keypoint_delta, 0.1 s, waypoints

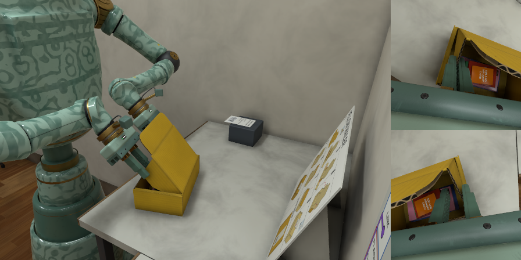R -129 427 638, 66 74 -15, -28 6 -96, 22. L -88 428 822, 67 73 -14, -12 -8 -99, 2. Base. Camera 1335, 0 43 90, 100 -1 0

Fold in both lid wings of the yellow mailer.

R481479500498502500498502500 L501499500499502505498502496 B500500500
